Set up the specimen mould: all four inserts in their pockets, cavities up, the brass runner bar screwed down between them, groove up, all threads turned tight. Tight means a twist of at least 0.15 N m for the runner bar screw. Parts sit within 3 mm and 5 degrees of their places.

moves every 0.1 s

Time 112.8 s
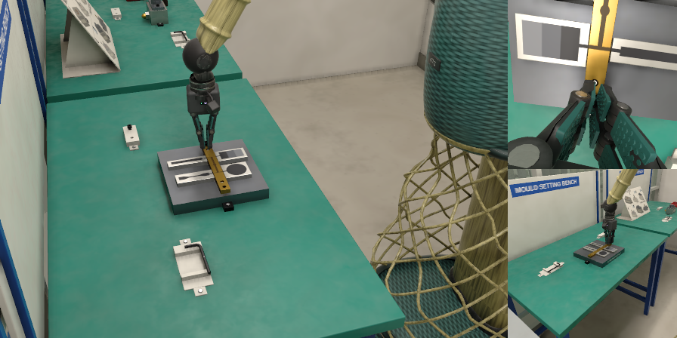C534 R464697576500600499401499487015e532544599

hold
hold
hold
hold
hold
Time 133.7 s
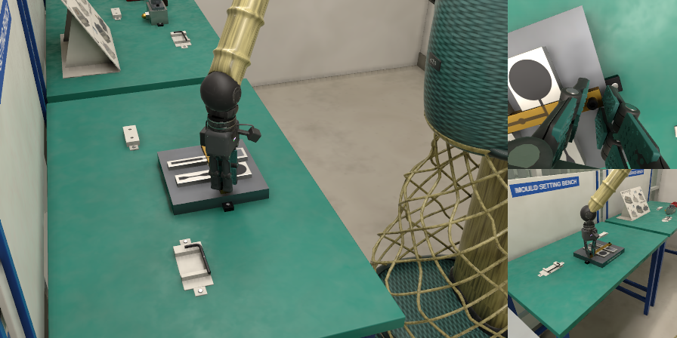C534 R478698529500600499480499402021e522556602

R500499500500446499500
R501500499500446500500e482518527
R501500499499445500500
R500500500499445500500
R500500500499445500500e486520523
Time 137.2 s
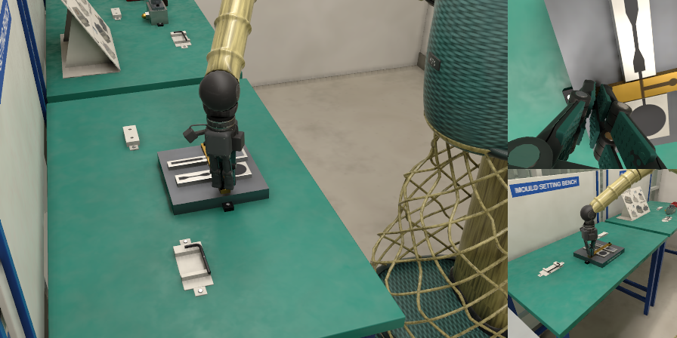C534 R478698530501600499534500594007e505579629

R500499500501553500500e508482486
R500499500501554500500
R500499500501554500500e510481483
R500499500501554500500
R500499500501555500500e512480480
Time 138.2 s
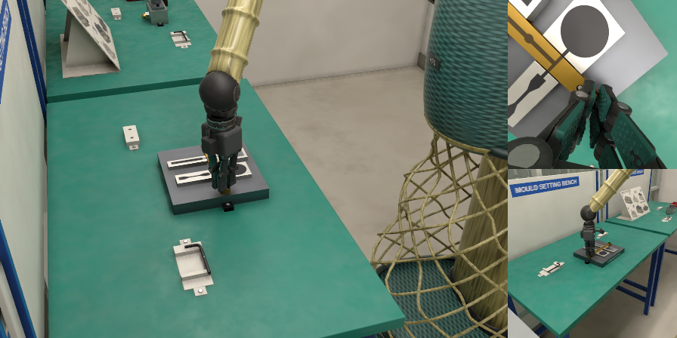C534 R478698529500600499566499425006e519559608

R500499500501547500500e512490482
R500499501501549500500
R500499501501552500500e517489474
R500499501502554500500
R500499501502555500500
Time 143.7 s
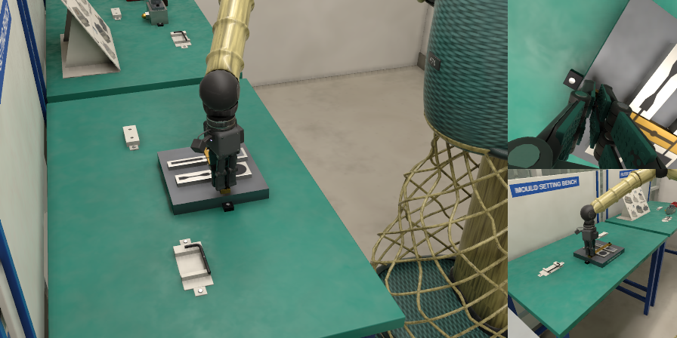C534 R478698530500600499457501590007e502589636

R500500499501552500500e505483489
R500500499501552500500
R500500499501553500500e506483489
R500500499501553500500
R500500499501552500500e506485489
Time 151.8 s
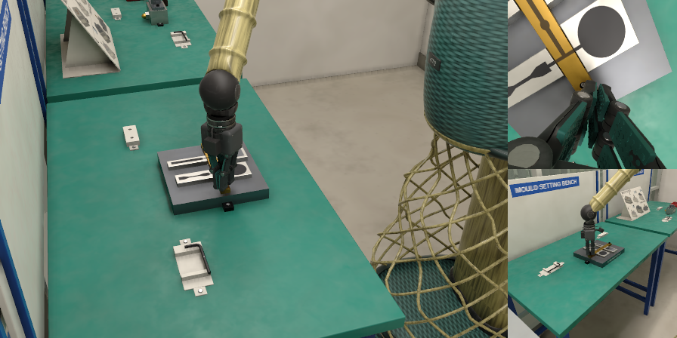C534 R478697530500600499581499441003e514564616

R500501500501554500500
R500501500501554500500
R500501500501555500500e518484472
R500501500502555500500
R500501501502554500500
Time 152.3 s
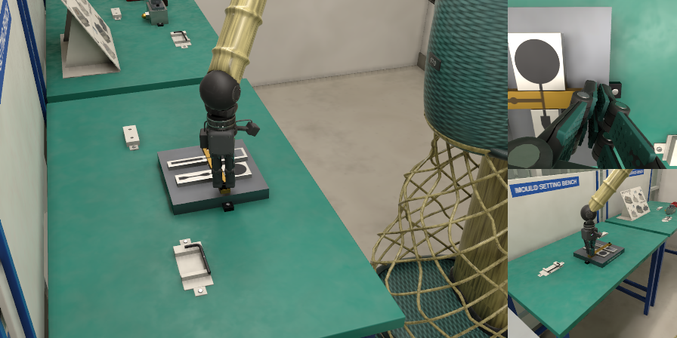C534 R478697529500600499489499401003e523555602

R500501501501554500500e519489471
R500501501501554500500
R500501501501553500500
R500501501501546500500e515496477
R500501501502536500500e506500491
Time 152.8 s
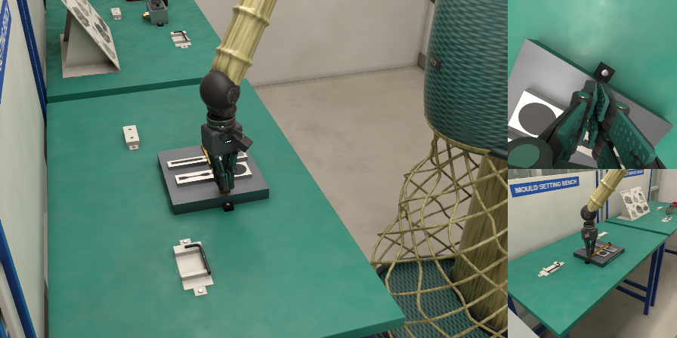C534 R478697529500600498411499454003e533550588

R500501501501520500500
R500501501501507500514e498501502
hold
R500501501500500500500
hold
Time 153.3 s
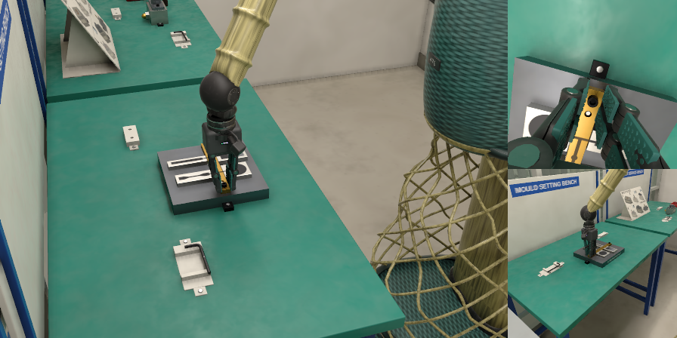C534 R478698530500600499404500472020e533551588

hold
hold
hold
R500500500500482500500
R500500500500464500500
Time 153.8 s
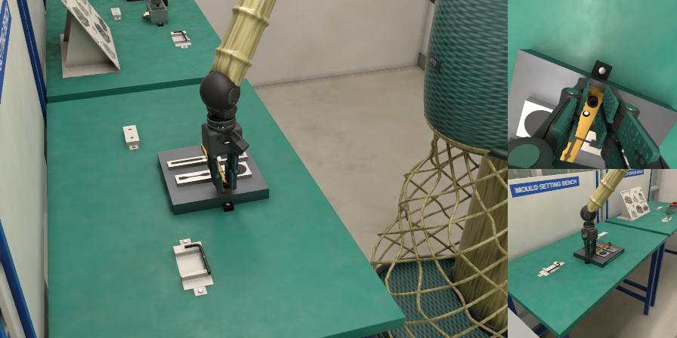C534 R478698529500600500411500454020e532551589

R500500500500454500500e481508526
R500500500499448500500
R500500500499445500500
R501500500500445500500e480515529
R500499499500446500500
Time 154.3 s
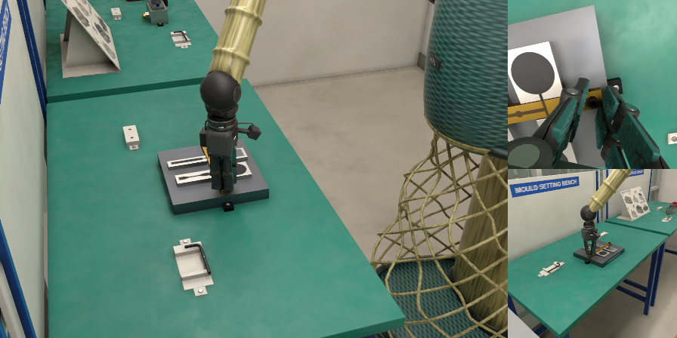C534 R478698529500600500491500400020e521557604

R500500499499446499500
R500500500499446499500e483519526
R500500500499446500500e484520525
R501500499499446500500
R501500499500445501500e487520521
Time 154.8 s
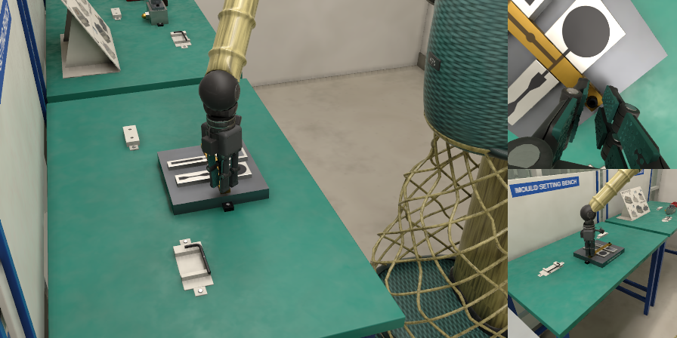C534 R478698529500600499581499442020e512567618

R500500500500445501500
R500501500499446500500
R500500499499447500500e490520517
R501500499500448500500
R500500500500448500500e492519513
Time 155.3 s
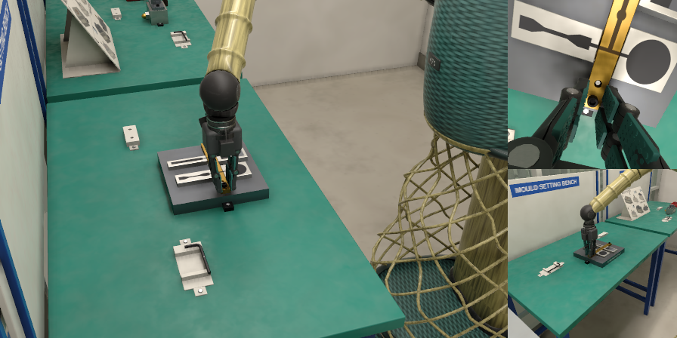C534 R478698529500600500592500539020e506577627

R500500500499448500500
R500500500499448500500e494516512
R501500500500448500500
R501500500500448500500e495516509
R500500499499448500500
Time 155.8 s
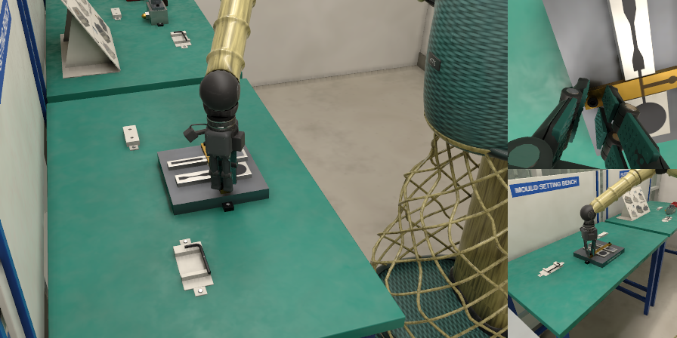C534 R478698530500600500517500599020e503586634

R500500499499448500500e496514508
R500500500500448500500
R500500500500451500500e497513507
R501500499499455500500
R500500500499467500500
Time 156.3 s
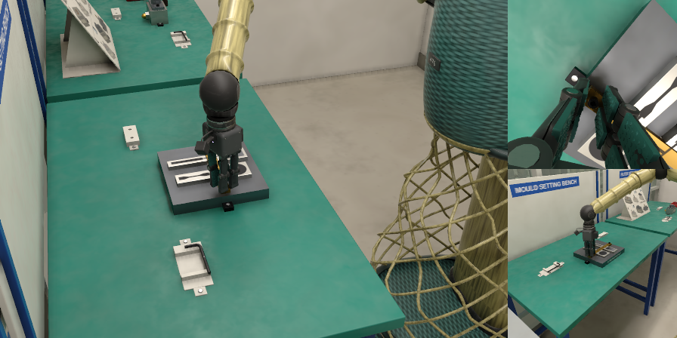C534 R478698530501600499432501574020e501593637

R500499500500485501500
hold
R501500499500500500500
R500500500500500500480
hold
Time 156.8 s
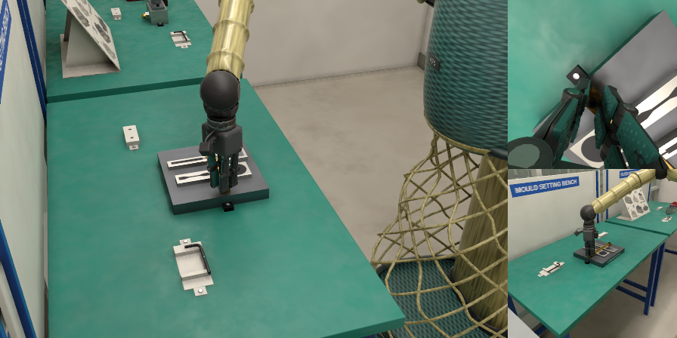C534 R478698530500600500427500569010e501593637

hold
hold
R500500499500510500500e500501502
R500500499500526500500
R500500499500539500500e502492497
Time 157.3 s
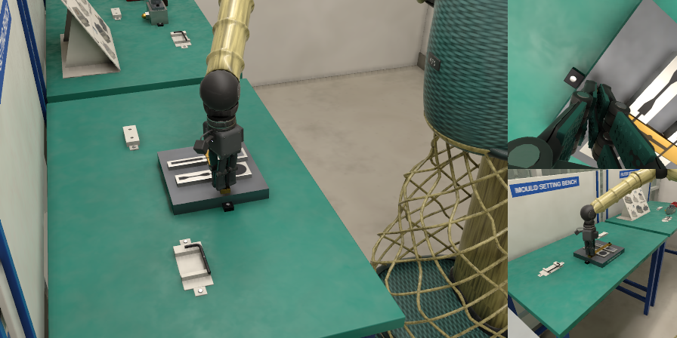C534 R478698530500600500448500585004e501592637

R500500499500547500500
R500500499500550500500e503488494
R500500499500552500500
R500500499501552500500e504487492
R500500499501552500500
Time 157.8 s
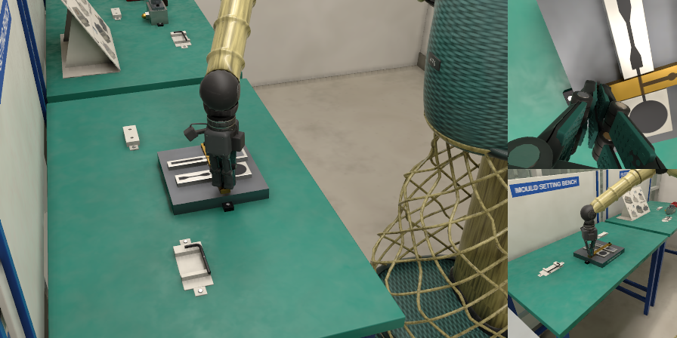C534 R478698530500600500540500592003e503586634

R500500499500551500500e505485491
R500500499500551500500
R500500499501552500500e506485489
R500500499501553500500
R500500499501553500500e507483486
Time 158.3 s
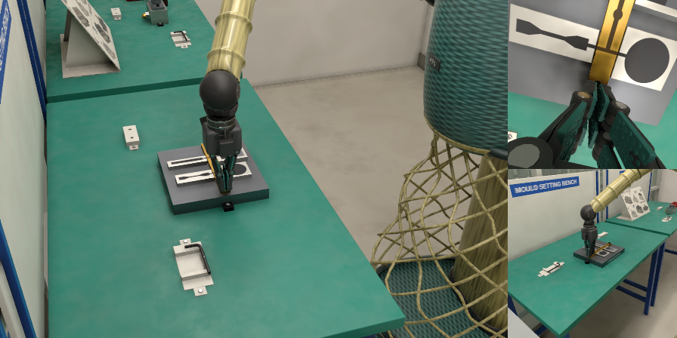C534 R478698530500600499599500516003e506577628

R500500500501553500500
R500500500501554500500e510481483
R500500500501554500500
R500500500501553500500e512481480
R500500500501553500500
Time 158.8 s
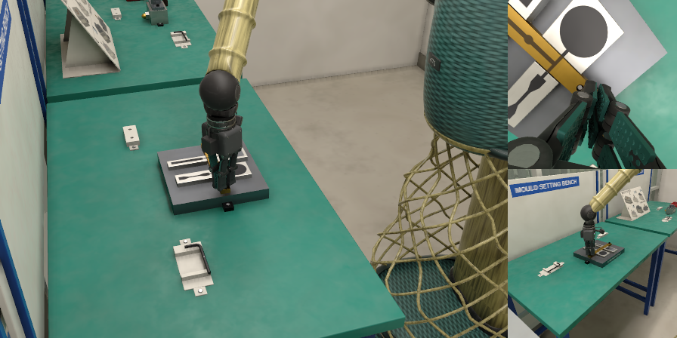C534 R478698530500600499565499424003e512567619

R500500500501554500500e514481477
R500500500501554500500
R500500500501554500500e516483474
R500500500502554500500
R500500500501553499500
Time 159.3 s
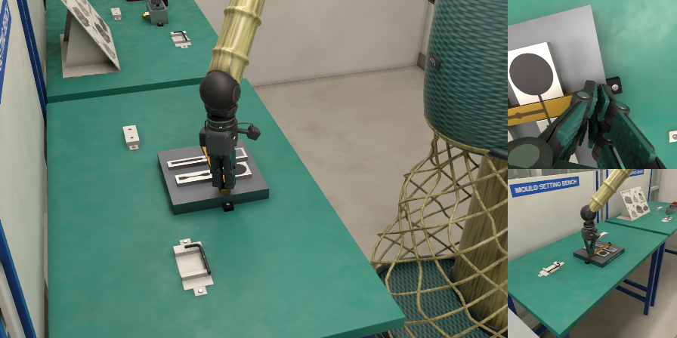C534 R478698529500600499468499405003e520557605

R500500501501554500500e518487472
R500500501501553500500
R500500501501548500500
R500501501501539500500
R500500501501523500500
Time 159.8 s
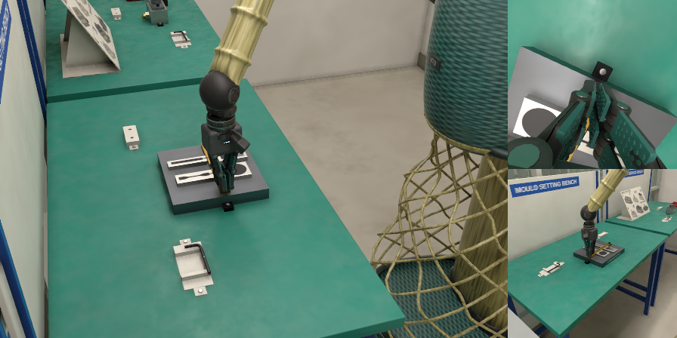C534 R478698529500600499408500460006e530551592

hold
hold
R500500501501490500534e495503507
R500500501501480500500
R500497501500485500500
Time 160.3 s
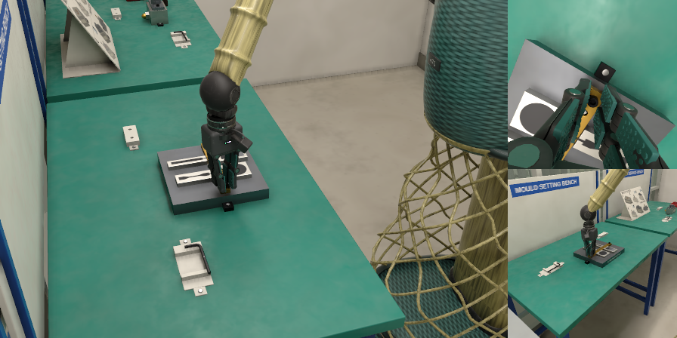C534 R478698530500600500416500446029e529552593

R500492501
R501484501498499500500
R501479502495500501500
R501475507490501501500
R502473510485501502540
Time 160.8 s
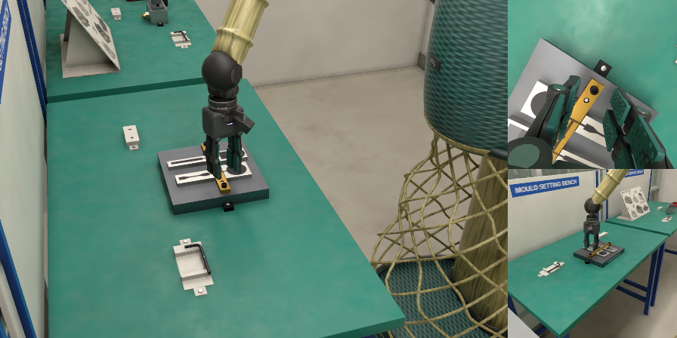C534 R479687532498599489416492446041e530545602

R504474513481500503540
R505476516478500504540e489489575
R504476516477500504540
R504476517476500505526
R505476516476500506500
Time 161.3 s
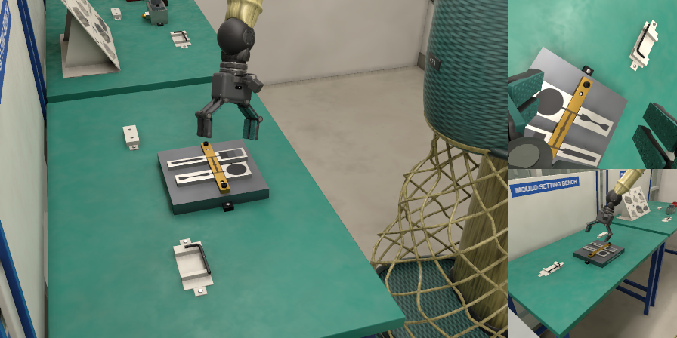C534 R481674540490586449418464455112e525539640

R505477516477500506500
R504480514480500505500
R502484512483500505500
R501489507488500504500
R501493504492500502500
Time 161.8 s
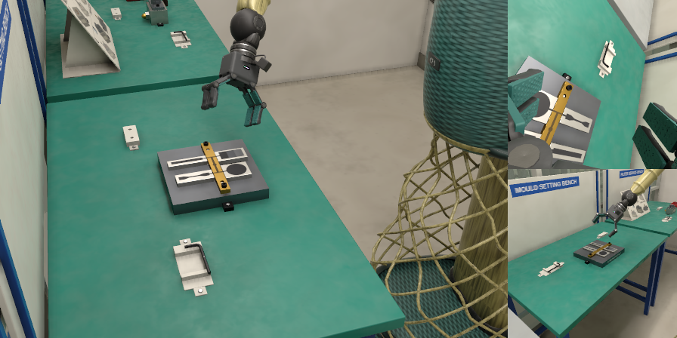C534 R482665547482565427423445469112e522550675

R501496501
hold
hold
hold
hold
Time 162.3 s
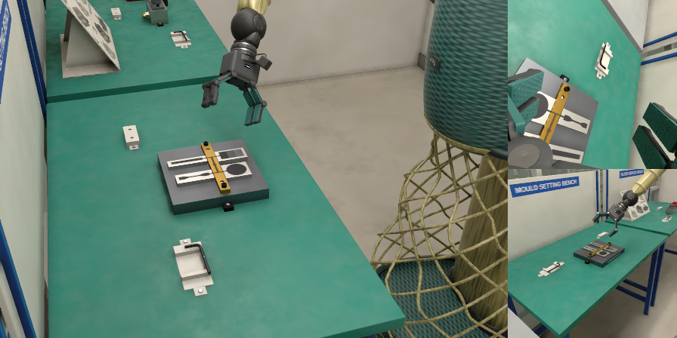C534 R482664547482564425423444470112e522553679

hold
hold
hold
hold
hold
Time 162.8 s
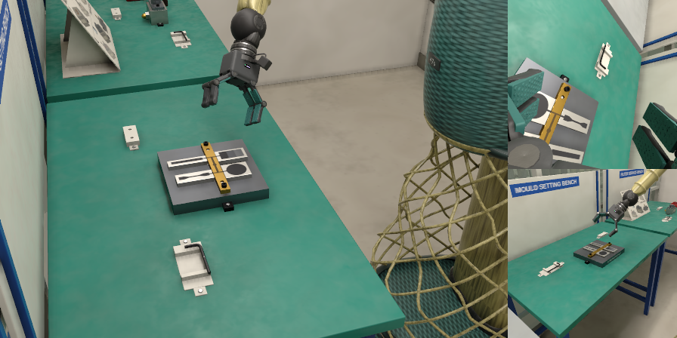C534 R482664547482564425423444470112e522553679

done
